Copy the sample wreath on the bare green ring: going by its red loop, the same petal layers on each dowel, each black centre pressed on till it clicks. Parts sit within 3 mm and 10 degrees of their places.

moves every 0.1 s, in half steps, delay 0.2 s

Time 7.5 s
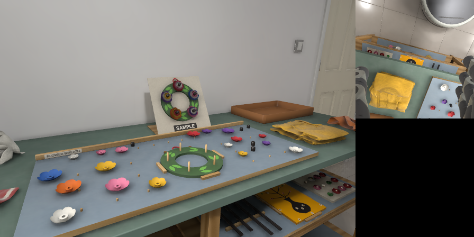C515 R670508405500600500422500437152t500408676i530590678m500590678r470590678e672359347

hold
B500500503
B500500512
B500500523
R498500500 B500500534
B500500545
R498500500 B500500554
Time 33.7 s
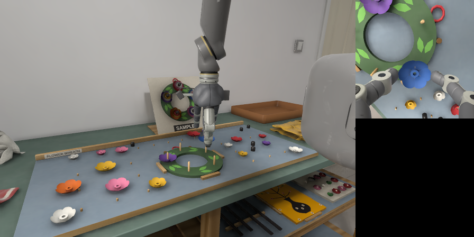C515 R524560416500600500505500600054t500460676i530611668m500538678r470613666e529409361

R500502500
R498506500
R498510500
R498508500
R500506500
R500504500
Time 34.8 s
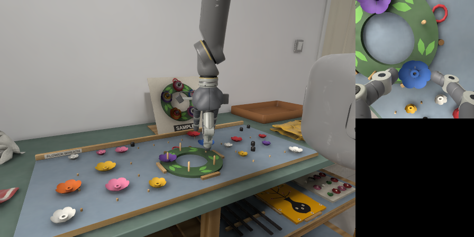C515 R523563416501600500505500600054t500460676i530611668m500538678r470613666e529412363

R500520500
R500516500
R500512500
hold
hold
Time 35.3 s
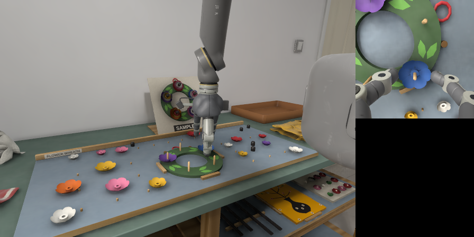C515 R523568416500600500506500600054t500460676i530611668m500538678r470613666e529415365

R500500500
hold
hold
Rt500501500m500498500
Rt500501500m500499500
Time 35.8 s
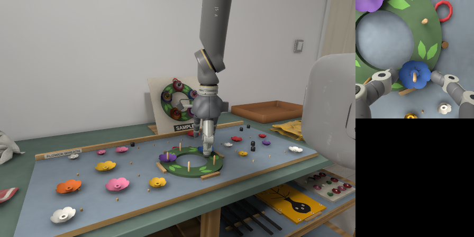C515 R523569416500600500506500600054t500460676i530611668m500538678r470613666e529415366

Rt500498500m500502500
Rt500497500m500503500
Rt500497500m500503500
hold
Rt500498500i500507495r500505496
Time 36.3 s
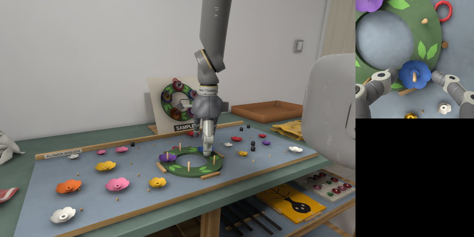C515 R523569416500600500506500600058t500458676i530611668m500540678r470613666e529415366

Ri500510493r500508493
R500492500i500510492r500509493e493496491
R500480500i500507494r500507494
R491470493
R478462482500502500500i500503497r500501499
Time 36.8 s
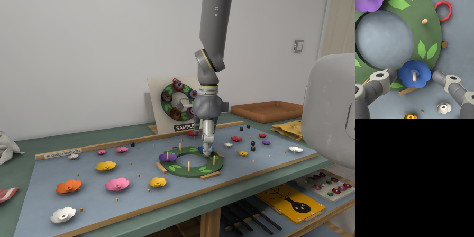C515 R523567416500600500506500600061t500457676i530620661m500541678r470622659e528414364

R455464464500504500500
R431476445500506498500
R416486434500506498500i500501499r500504496
R410494430500508500500
R410496430500508500500
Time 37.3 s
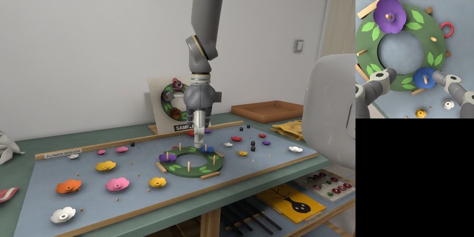C515 R511559407500600500510500600062t500456676i530624657m500541678r470622659e520407351

R410500430498508500500r500504496
R408500429498508500500
R410500428500508500500
R410502428500508500500
R410504430500508500500
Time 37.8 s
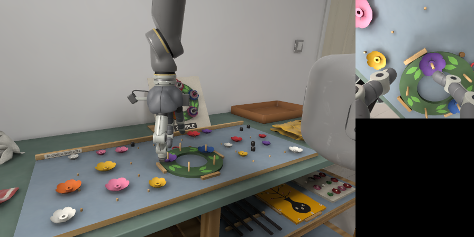C515 R486558387500600500518500598062t500456676i530624657m500541678r470622660e507408334

R417508436500506500500
R429514443500506502500
R449518461500504502500
R474522480
R489518493
